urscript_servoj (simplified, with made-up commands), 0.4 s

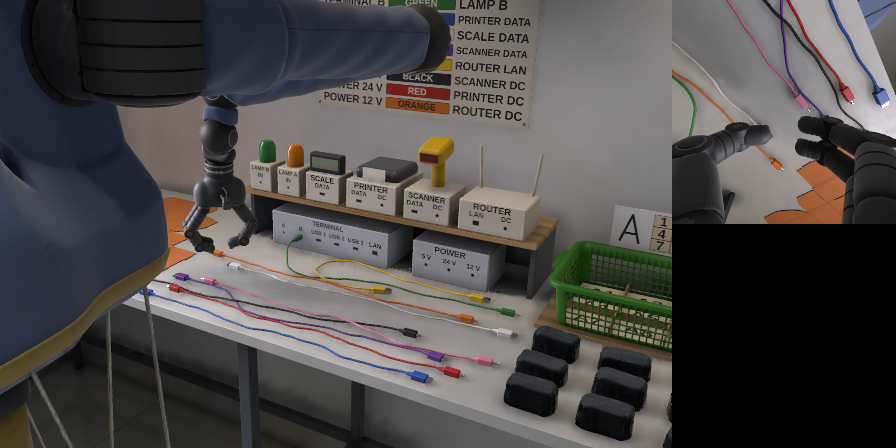R joints 87 18 -106 111 -70 -12 49, 630 66 75, 6 9 -99, -67 74 2, 29, tips 0 -27 158, 15 25 160, -15 25 160. Torso joints 780. Base. Camera -550 -763 662, 85 39 -35, 42 -91 0
servoj([1.5256, 0.3108, -1.8565, 1.9294, -1.2207, -0.2129, 0.8607])
rq_move(206)
set_thumb([0.000, -0.027, 0.158])
set_index([0.015, 0.025, 0.160])
set_middle([-0.015, 0.025, 0.160])
set_torso([0.780])
set_base([0.000, 0.000, 0.0000])

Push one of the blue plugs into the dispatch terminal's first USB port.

servoj([1.5229, 0.2590, -1.8642, 1.9814, -1.2088, -0.2096, 0.6533])
set_base([0.000, 0.000, -0.0003])
